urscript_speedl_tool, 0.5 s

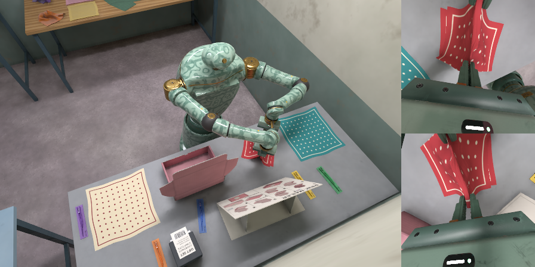R 342 1136 616, 5 99 16, 94 0 -33, 11. L 375 1136 731, -6 98 -16, -94 -1 34, 2. Base. Camera 2039, 1 84 55, 100 -1 0

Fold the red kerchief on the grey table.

speedl(in_tool([0.019, -0.028, -0.103, -0.02, 0.00, 0.11]), a=5) # right
rq_move(240) # right
speedl(in_tool([0.016, 0.012, -0.104, -0.02, -0.01, 0.12]), a=5) # left
rq_move(254) # left
set_base([0.000, 0.000, 0.000])
